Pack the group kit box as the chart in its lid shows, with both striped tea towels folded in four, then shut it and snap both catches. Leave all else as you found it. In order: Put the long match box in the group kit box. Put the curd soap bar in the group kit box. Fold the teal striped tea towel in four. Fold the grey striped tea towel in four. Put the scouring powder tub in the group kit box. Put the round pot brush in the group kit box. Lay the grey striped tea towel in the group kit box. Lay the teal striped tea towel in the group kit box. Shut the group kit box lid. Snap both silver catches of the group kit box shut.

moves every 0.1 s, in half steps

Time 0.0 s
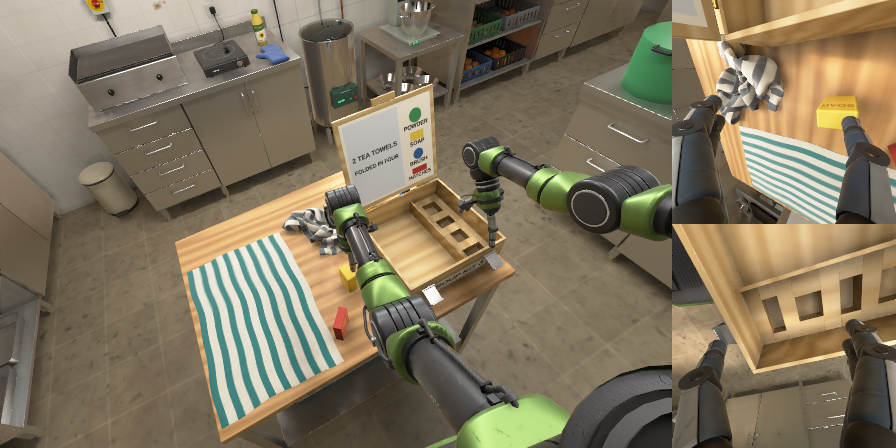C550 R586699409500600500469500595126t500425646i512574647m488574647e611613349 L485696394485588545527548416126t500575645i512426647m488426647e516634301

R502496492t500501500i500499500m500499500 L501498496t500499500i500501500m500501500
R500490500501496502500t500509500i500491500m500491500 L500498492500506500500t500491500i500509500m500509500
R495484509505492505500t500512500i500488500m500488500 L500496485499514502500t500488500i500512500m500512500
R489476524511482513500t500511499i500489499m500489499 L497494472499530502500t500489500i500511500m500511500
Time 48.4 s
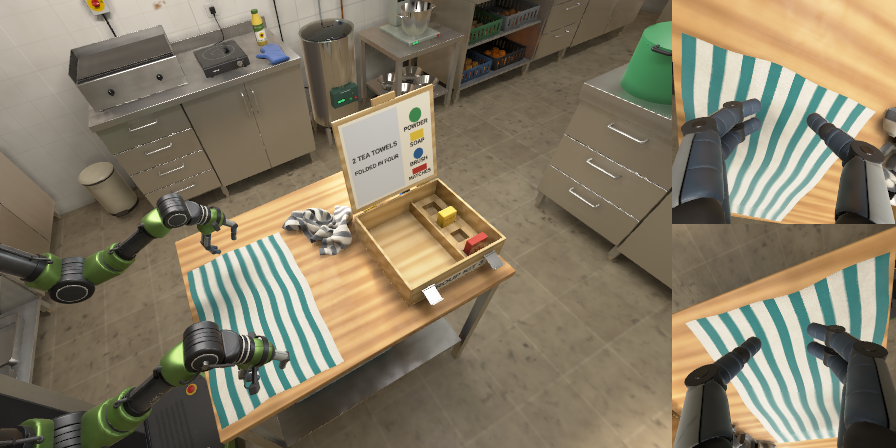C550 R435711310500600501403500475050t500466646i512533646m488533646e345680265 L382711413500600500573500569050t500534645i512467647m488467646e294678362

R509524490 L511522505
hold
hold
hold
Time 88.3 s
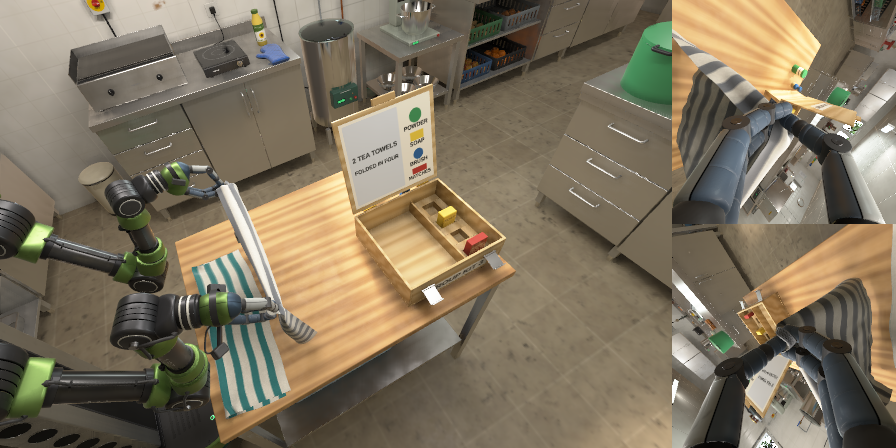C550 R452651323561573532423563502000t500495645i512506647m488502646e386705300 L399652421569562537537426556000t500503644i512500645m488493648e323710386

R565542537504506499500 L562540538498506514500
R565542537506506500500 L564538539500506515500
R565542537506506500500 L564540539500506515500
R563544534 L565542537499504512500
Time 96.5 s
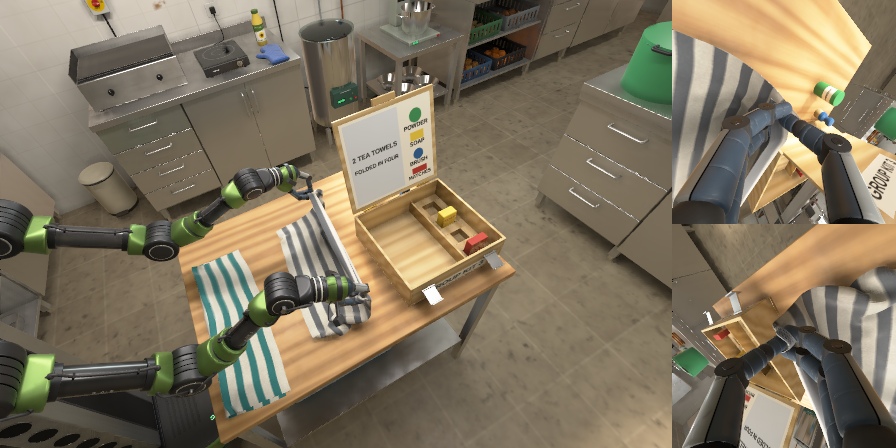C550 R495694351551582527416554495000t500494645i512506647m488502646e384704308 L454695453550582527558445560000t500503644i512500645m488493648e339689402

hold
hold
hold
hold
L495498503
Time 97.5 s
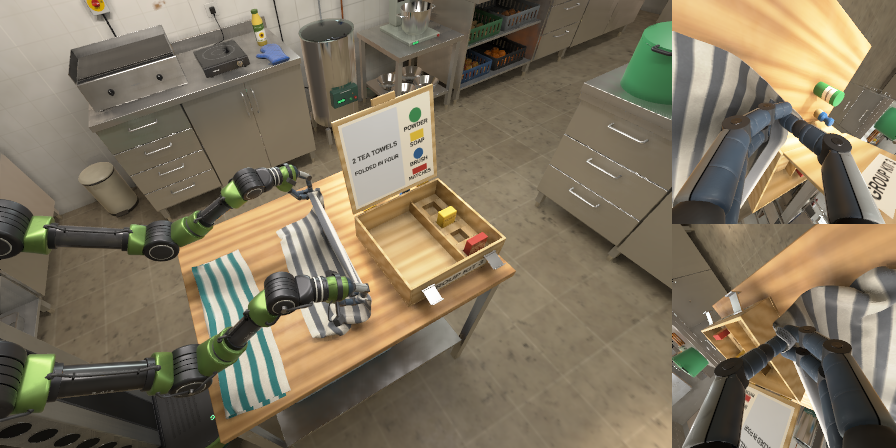C550 R496694351551582527416554495000t500494645i512506647m488502646e384704308 L454695454550582527558445559000t500503644i512500645m488493648e339689402

R490480497501500498500 L488480497501500498500
R483464495502500494500 L481464495502500494500
R475452493502500492500 L475452493502500492500
R469436491505500491500 L467436491505500491500
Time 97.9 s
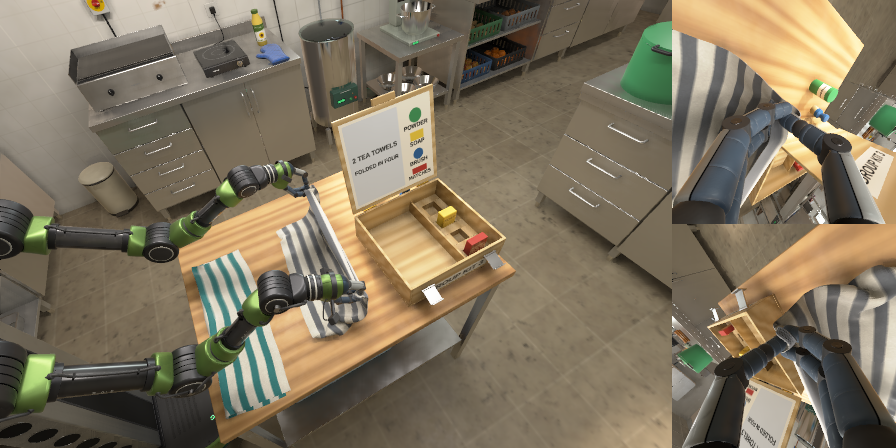C550 R493688350553580528417556496000t500494645i512506647m488502646e384705308 L452689453553580528556442559000t500503644i512500645m488493648e338691402

R465426490505500491500 L463426490505500491500
R463422490505500489500 L460422489505500489500
R462422487505500489500 L460424489505500489500
R458428486505500489500 L458426486505500489500
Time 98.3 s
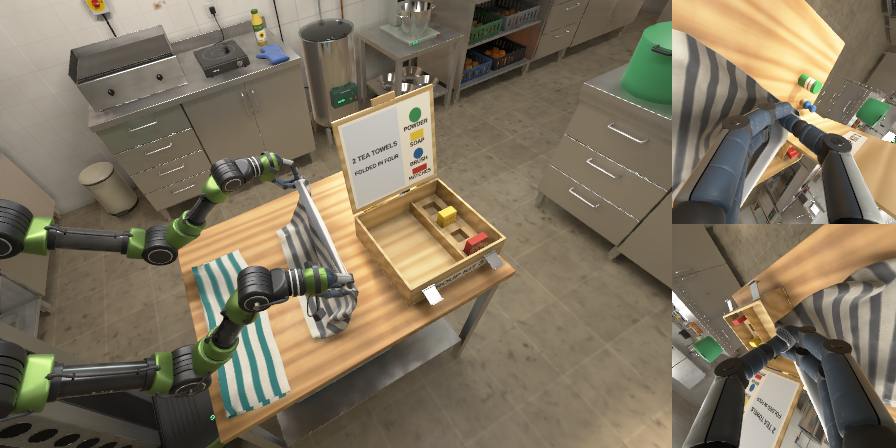C550 R487675348558576531421561498000t500495645i512506647m488502646e384705308 L445676451558576530553437557000t500503644i512500645m488493648e336693401

R457432482505500491500 L457432484505500491500
R454438479505500491500 L454438479505500491500
R453442476505500491500 L452444478505500491500
R453446476505500491500 L451448476504500493500
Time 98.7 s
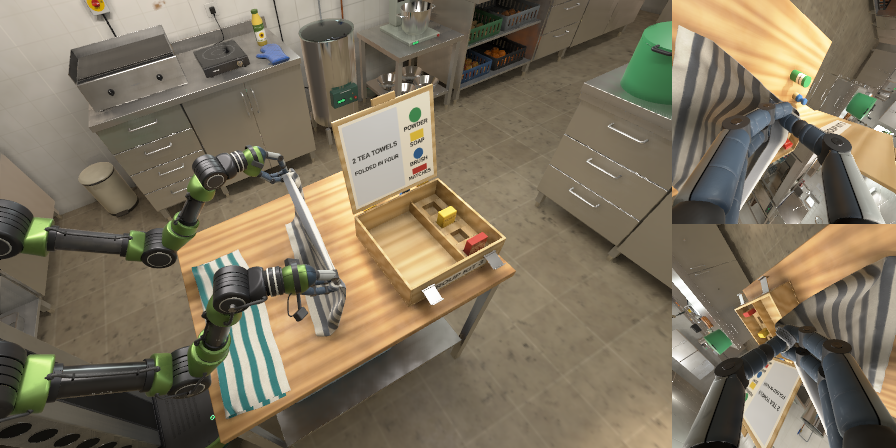C550 R480665345562571533425566500000t500495645i512506647m488502646e383705308 L438665447562571533549432555000t500503644i512500645m488493648e335696400

R453450476504500493500 L453448476504500493500
R458454480504500493500 L458454480504500493500
R463462483 L463462483
R474472489501500496500 L474472489502498494500
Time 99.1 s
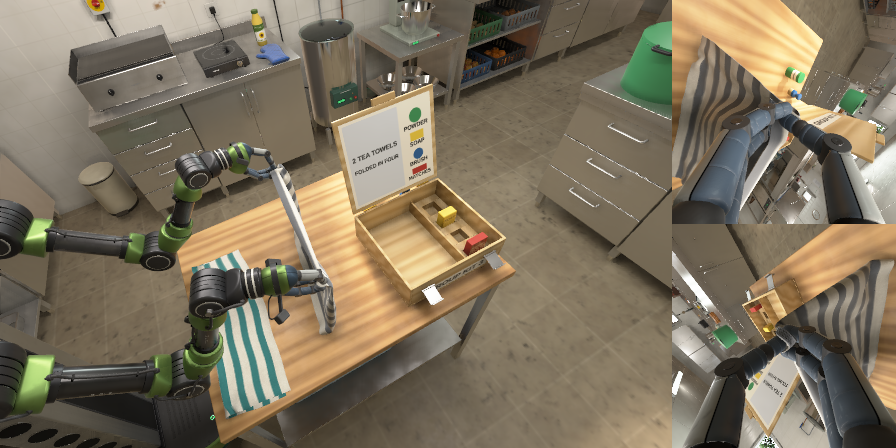C550 R473658341565568534427568502000t500495645i512506647m488502646e383706307 L431658444565568534546429553000t500503644i512500645m488493648e333698399

R483484493 L483484493
R496498499 L498500501500500500500
R509512505499500502500 L509512507
R522526512499500504500 L519526514498500506500
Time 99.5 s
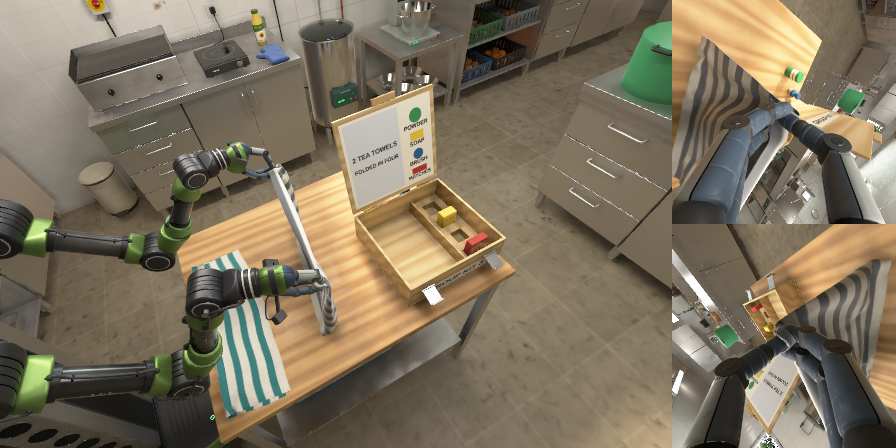C550 R473658341565568534427568502000t500495645i512506647m488502646e383706307 L432658444565568534546429553000t500503644i512500645m488493648e333698398

R531536517496500505500 L529536516496500507500
R536544520496500507500 L536544520495500509500
R540548521493500509500 L539548523495500509500
R541550524495500509500 L541552524495500509500
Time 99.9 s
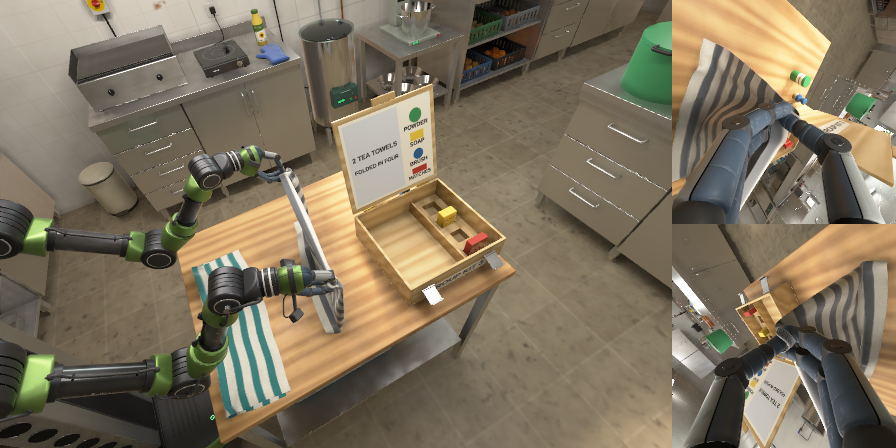C550 R480666345561572532424565500000t500495645i512506647m488502646e383705307 L438666447561572533550433555000t500503644i512500645m488493648e334696400

R541552524495500509500 L541552524495500509500
R543554524495500509500 L543554524495500509500
R545556523495500509500 L543556524496500507500
R545556523494500507500 L545560525494500507500
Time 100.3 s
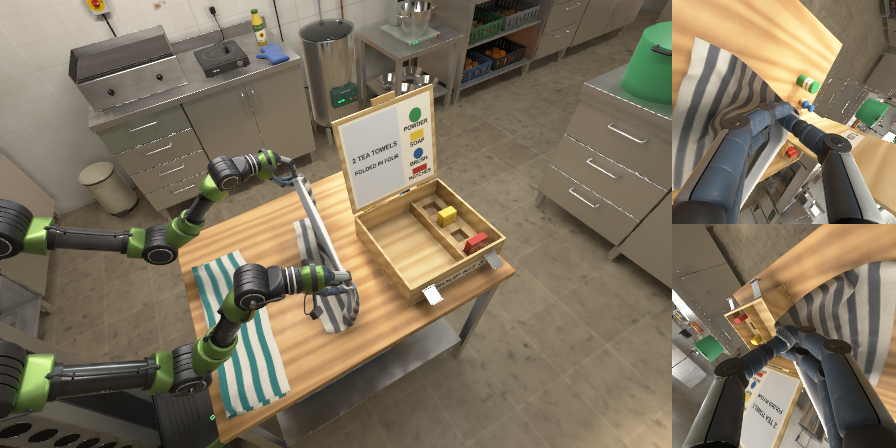C550 R488676349557577530420560498000t500495645i512506647m488502646e384704308 L446676451557577531553438557000t500503644i512500645m488493648e336693401

R547558526496500507500 L545560525494500507500
R545560525496500507500 L546558527496500507500
R545560525496500507500 L544558527496500507500
R541554524496500507500 L541554526496500507500
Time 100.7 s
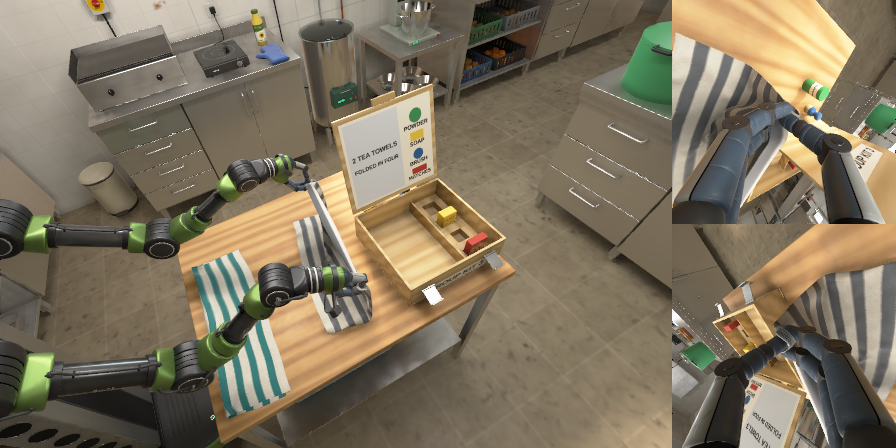C550 R496686354553580528417556496000t500494645i512506647m488502646e386702310 L454687456553580528556442559000t500503644i512500645m488493648e339688403

R536546520496500505500 L534546520496500505500
R527534516496500505500 L525534515496500505500
R518522509 L516522511
L507512506
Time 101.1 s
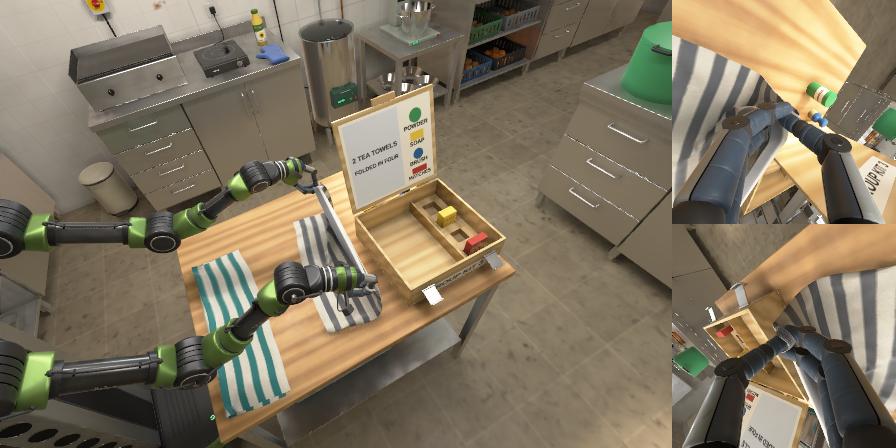C550 R501693356551582527416553495000t500494645i512506647m488502646e388699311 L459693458550582527558445560000t500503644i512500645m488493648e342682405

R501504502 L501504502
hold
hold
hold
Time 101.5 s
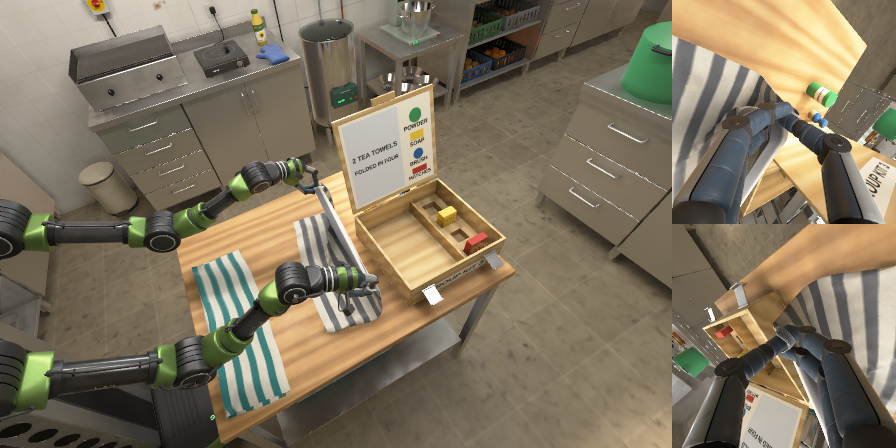C550 R501693356551582527416554495000t500494645i512506647m488502646e388699311 L460693459550582527558445560000t500503644i512500645m488493648e343681405

hold
L496498501
R496494499 L496496501
R493488496 L492490498
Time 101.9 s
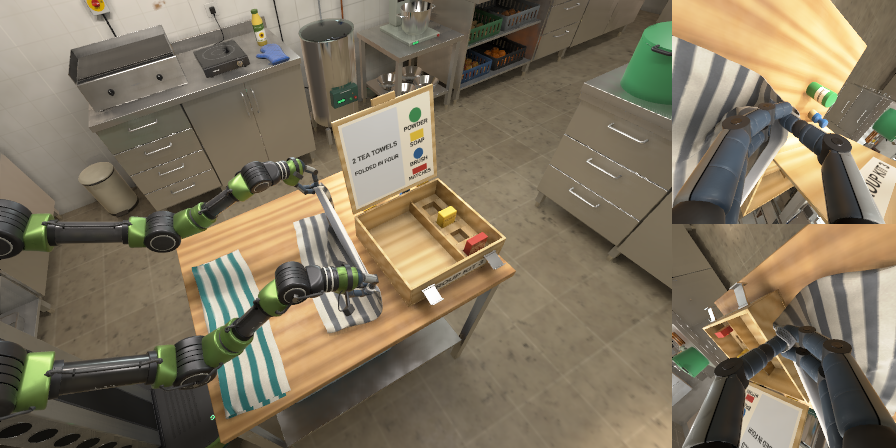C550 R501693356551582527416554495000t500494645i512506647m488502646e388699311 L460693459550582527558445560000t500503644i512500645m488493648e343682405

R488478492501500498500 L487480494502500499500
R478462488502500494500 L478464490504500495500
R470448481504500493500 L471448486504500493500
R461432477505500491500 L462430479505500491500
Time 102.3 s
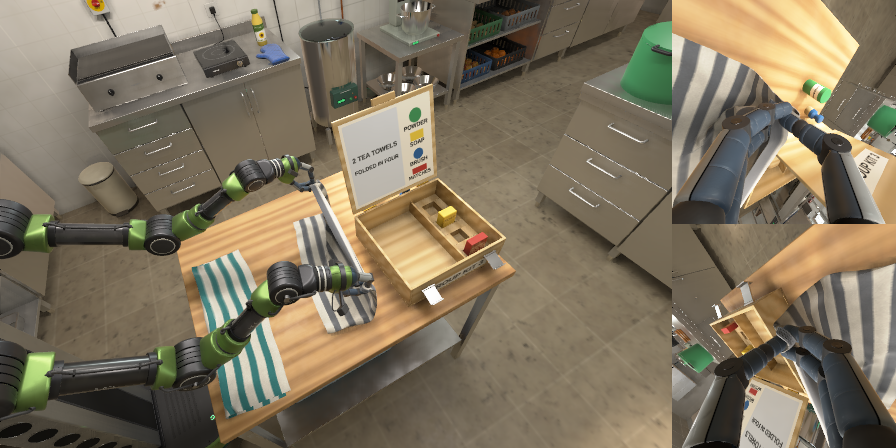C550 R498687354553580528417556496000t500494645i512506647m488502646e388700311 L456687457553580528556442559000t500503644i512500645m488493648e341684404

R456422473505500491500 L459422476505500491500
R454418471505500491500 L455416475505500491500
R454416471505500491500 L455418475505500491500
R454420473505500491500 L453420474505500491500
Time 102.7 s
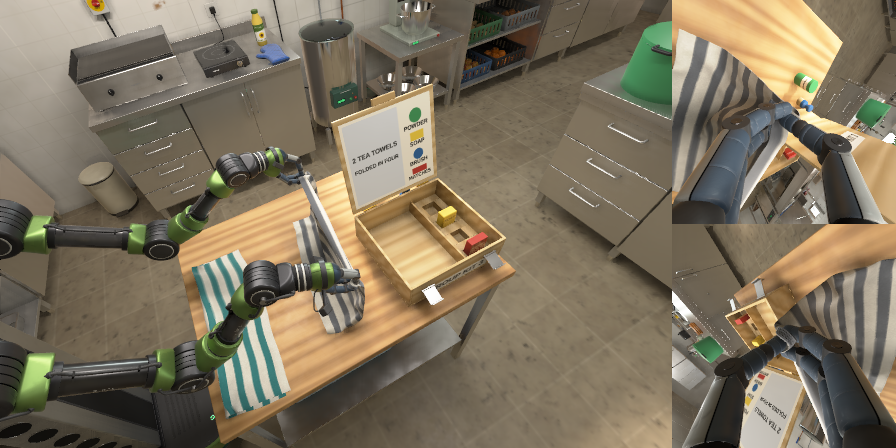C550 R491673349557576530421561498000t500495645i512506647m488502646e387701309 L449673452557576530553437557000t500503644i512500645m488493648e339688402

R452422472505500491500 L451422474505500489500
R452428472505500489500 L447426473505500489500
R450430471505500489500 L444432472505500489500
R449434473505498489500 L442434471505500489500
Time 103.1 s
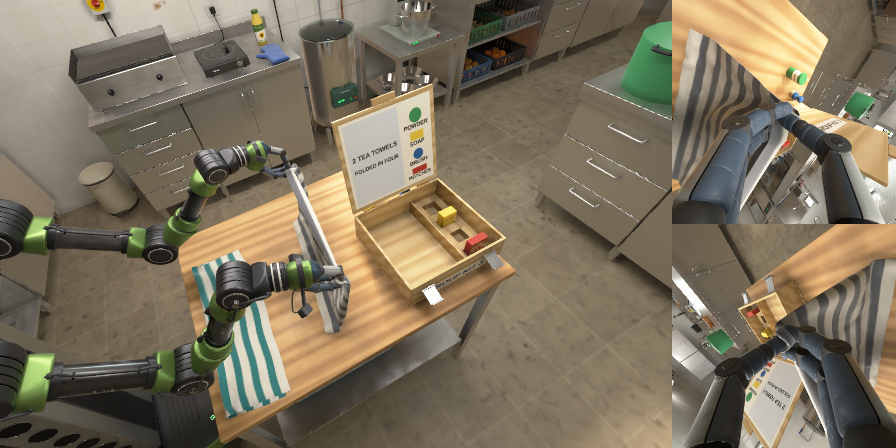C550 R483660345562571533425566500000t500495645i512506647m488502646e387702308 L441661447562571533549432555000t500503644i512500645m488493648e338691401

R449436473505498489500 L441438473505500489500
R449440475505500489500 L441440473505500491500
R449444473505500489500 L441444473505500491500
R449450473505500491500 L440450471505500491500
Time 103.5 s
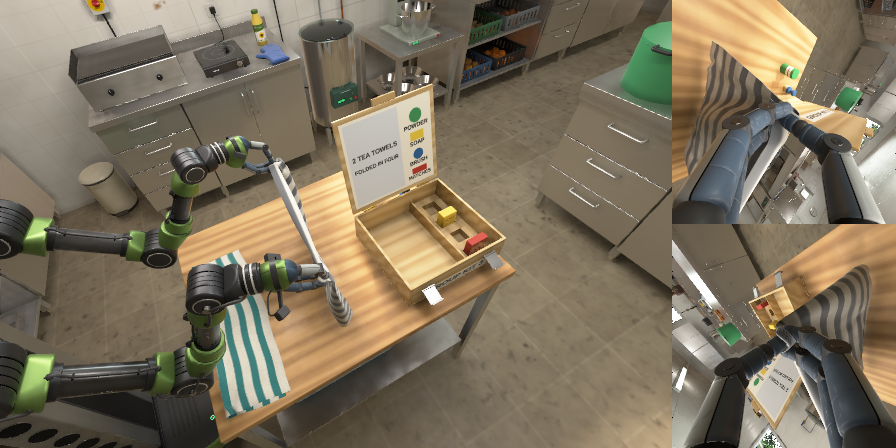C550 R475650340566566535429570502000t500495645i512506647m488502646e387702307 L431651443566566535544428553000t500503644i512500645m488493648e336694399

R449460473504500493500 L436460470505500491500
R451470474504500493500 L432470467504500493500
R451480474504500493500 L431480466504500495500
R451486474 L431486466504500495500
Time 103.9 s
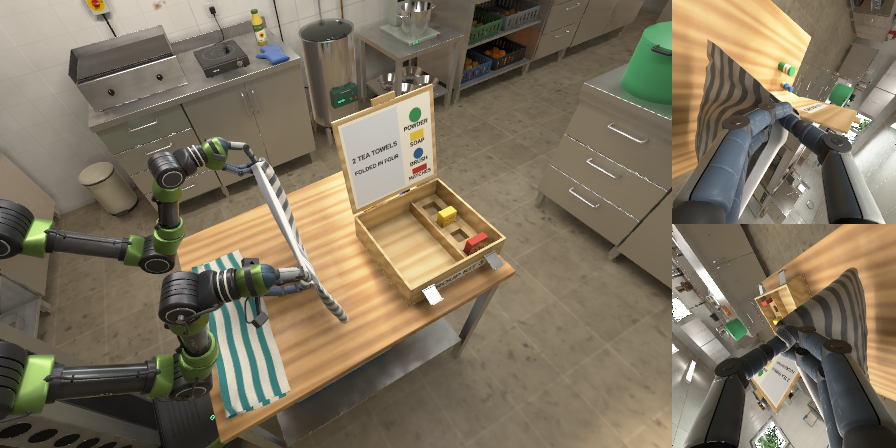C550 R467646336569562537432573504000t500495644i512506647m488502646e386703306 L420646437569562536541424551000t500503644i512500645m488493648e333698396

R449488473502500494500 L430488468504500495500
R449488475502500494500 L430490468504500495500
R449490475504500495500 L430492468504500495500
R453492476 L432492467
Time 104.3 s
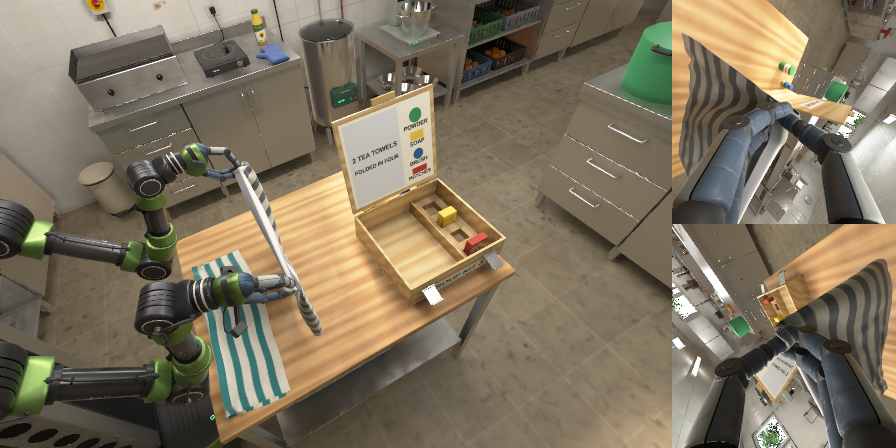C550 R458644331571559538434575505000t500495644i512506647m488502646e384706304 L409644431571559538538422549000t500503644i512500645m488493648e329703393

R457492476501502502500 L438494470501500496500
R460494479500504508500 L445494474
R462496481498506514500 L450500478
R465498484497506518500 L458500480
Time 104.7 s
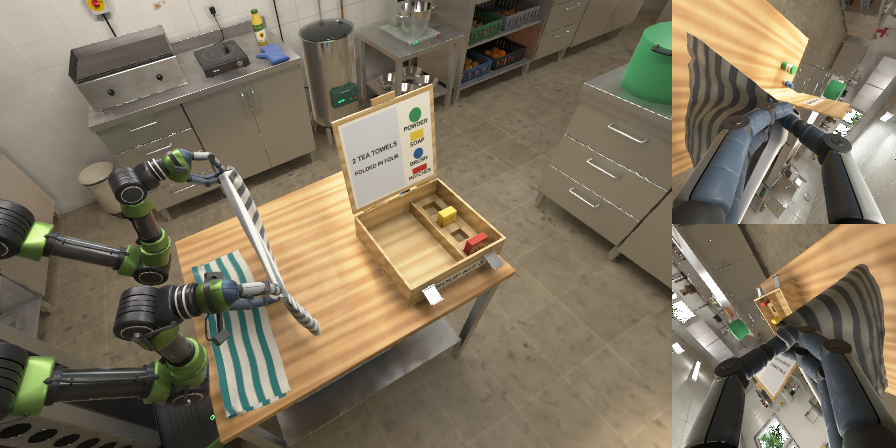C550 R452643328569563537431572507000t500495644i512507647m488502646e384706303 L400644426572558538537421549000t500503644i512500645m488493648e326707391

R469500485496506522500 L461502483500498500500
R473502486496506522500 L467502485
R477500487497506520500 L470504488
R482500491498504514500 L478502490
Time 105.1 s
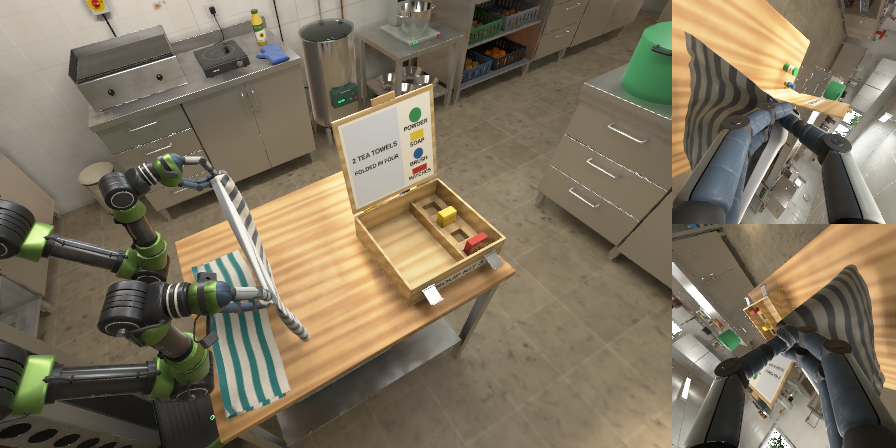C550 R447644325562571533423563508000t500495644i512507647m488502646e388701305 L395644423572558539537421549000t500503644i512500645m488493648e325708389

R487498494499504510500 L483500493
hold
hold
R496498499
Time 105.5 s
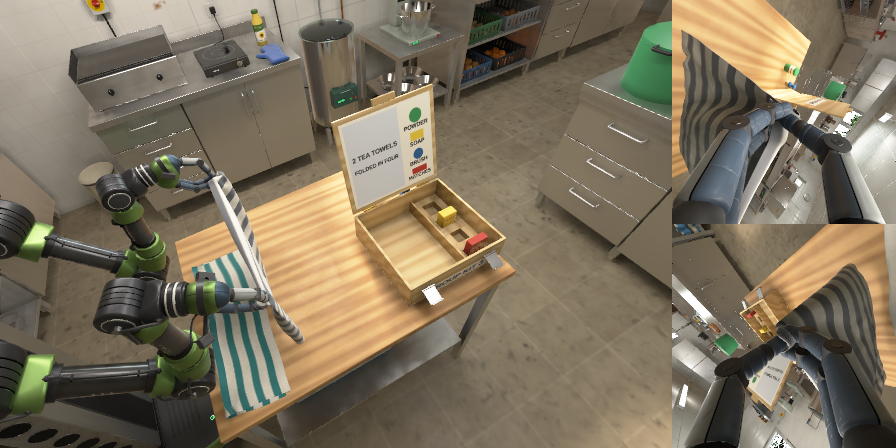C550 R446644325560573532421561509000t500495644i512506647m488502646e390699306 L394644423572558539537421549000t500503644i512500645m488493648e324709388

hold
hold
hold
hold
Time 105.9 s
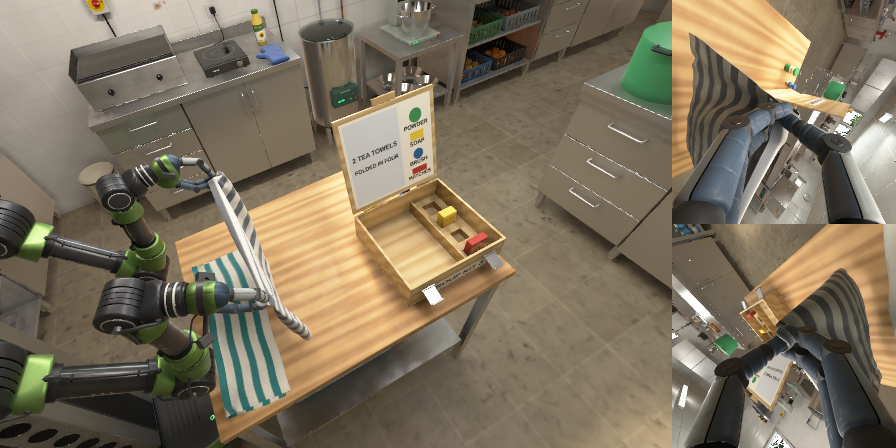C550 R446644325560573532421561509000t500495644i512506647m488502646e390699305 L394644423572558539537421549000t500503644i512500645m488493648e324709388

hold
hold
hold
hold
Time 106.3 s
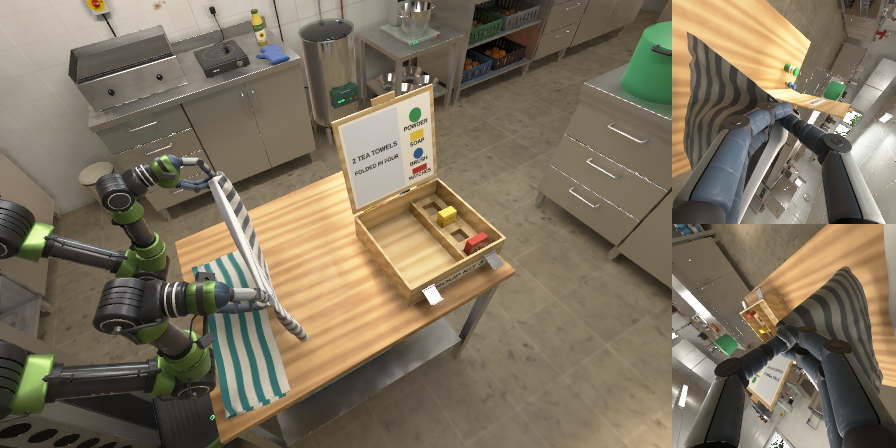C550 R446644325560573532421561509000t500495644i512506647m488502646e390699305 L394644423572558539537421549000t500503644i512500645m488493648e324709388

hold
hold
hold
hold
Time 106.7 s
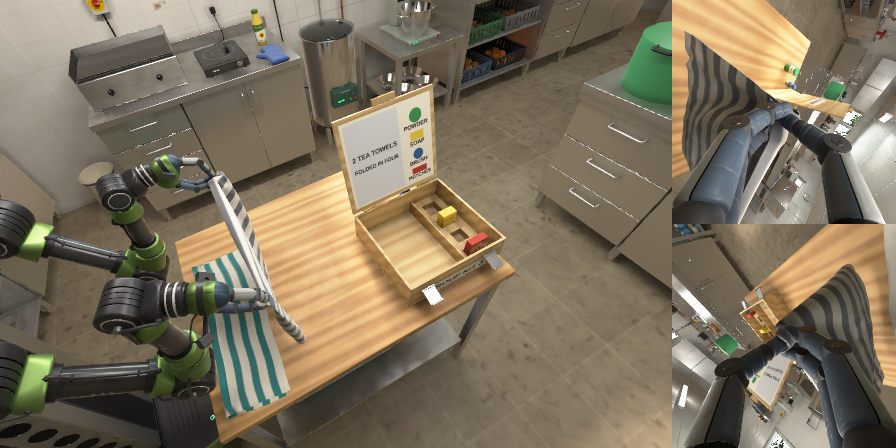C550 R446644325560573532421561509000t500495644i512506647m488502646e390699305 L394644423572558539537421549000t500503644i512500645m488493648e324709388

hold
hold
hold
hold
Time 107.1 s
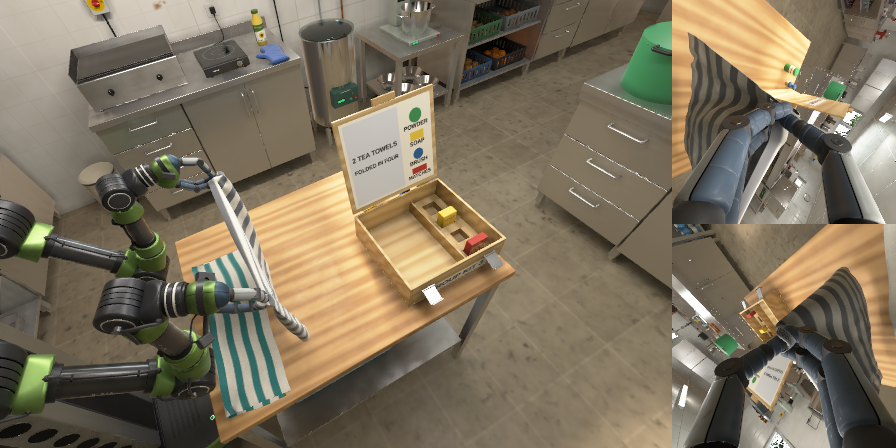C550 R446644325560573532421561509000t500495644i512506647m488502646e390699305 L394644423572558539537421549000t500503644i512500645m488493648e324709388

hold
hold
hold
hold
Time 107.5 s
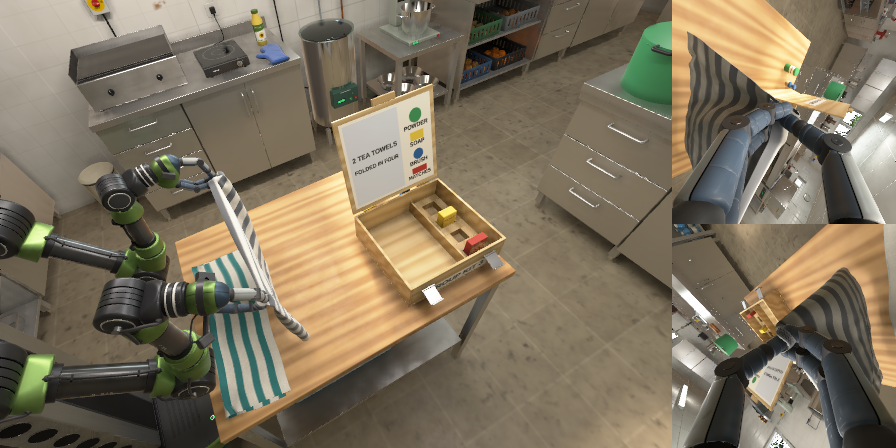C550 R446644325560573532421561509000t500495644i512506647m488502646e390699305 L394644423572558539537421549000t500503644i512500645m488493648e324709388

hold
hold
hold
hold
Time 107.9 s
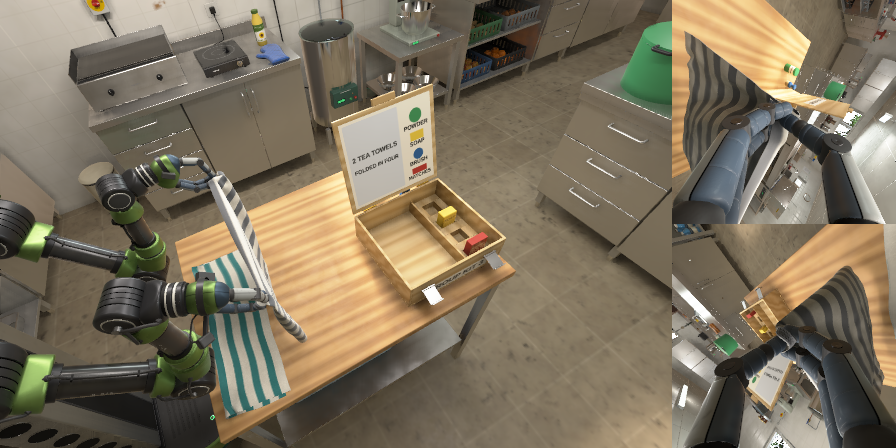C550 R446644325560573532421561509000t500495644i512506647m488502646e390699305 L394644423572558539537421549000t500503644i512500645m488493648e324709388

hold
hold
hold
hold
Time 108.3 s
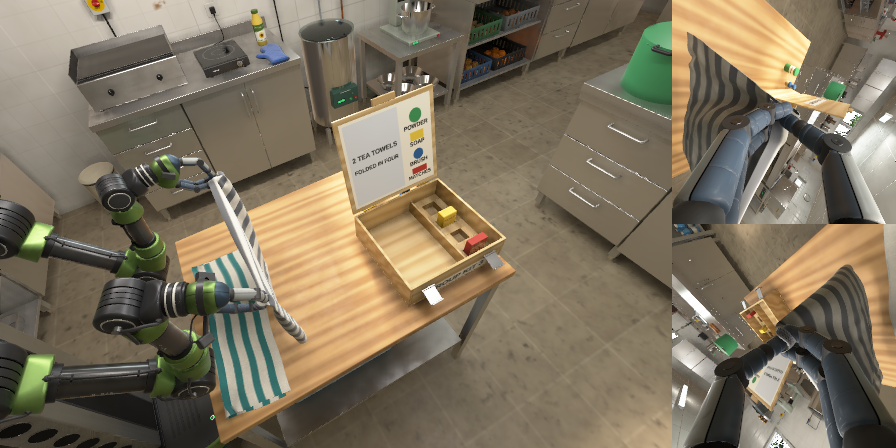C550 R446644325560573532421561509000t500495644i512506647m488502646e390699305 L394644423572558539537421549000t500503644i512500645m488493648e324709388

hold
hold
hold
hold
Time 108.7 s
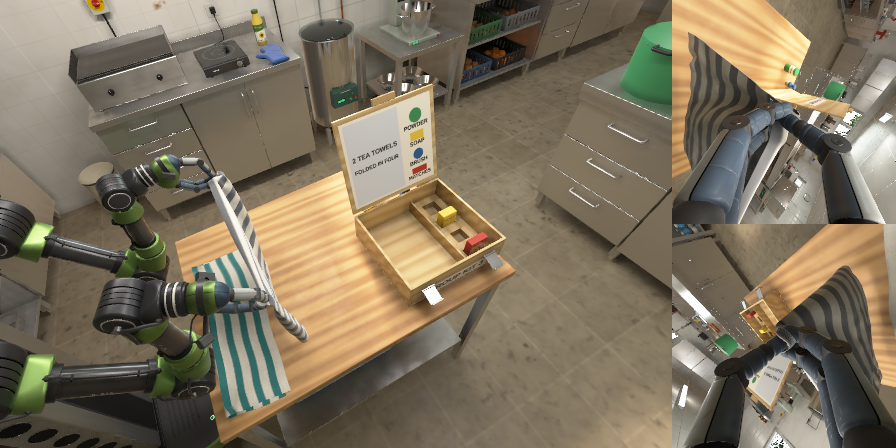C550 R446644325560573532421561509000t500495644i512506647m488502646e390699305 L394644423572558539537421549000t500503644i512500645m488493648e324709388

hold
hold
hold
hold
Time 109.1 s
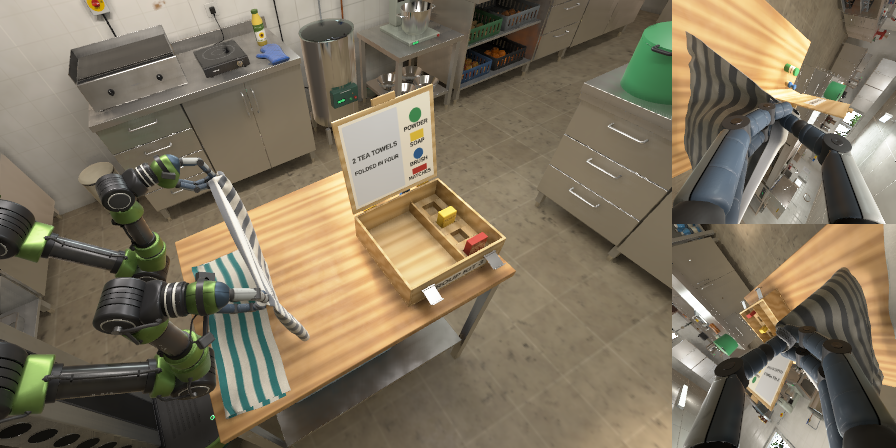C550 R446644325560573532421561509000t500495644i512506647m488502646e390699305 L394644423572558539537421549000t500503644i512500645m488493648e324709388

hold
hold
hold
hold
